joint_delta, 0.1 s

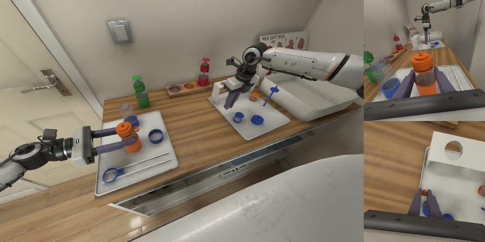R joints 95 66 -100 89 -90 79 18, 504 -415 924, 11 0 -99, 10 -100 1, 16. L joints 52 57 -72 98 -32 41 -91, 468 73 950, 14 -95 -27, -99 -14 0, 56. Torso joints 375. Base. Head -20 49. Camera 143 -27 1342, 62 -23 -75, -34 -94 0

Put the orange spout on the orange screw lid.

R533464497566519526564493 L500500500500500500499490 B500500500
